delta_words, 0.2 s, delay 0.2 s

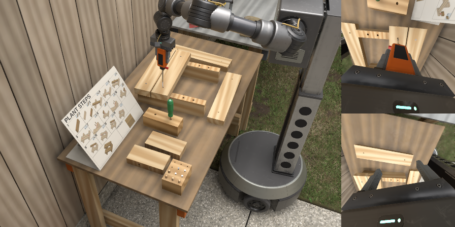R 283 1024 1876, 0 100 0, 100 0 -5, 95. L -38 1032 1436, -2 100 0, -88 -2 48, 42. Base. Camera 1338, 0 70 72, 100 0 0

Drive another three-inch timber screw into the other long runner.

R left 4 down 1 tipaway 0 L left 1 down 22 near 1 tipright 1 close 16 B500500500
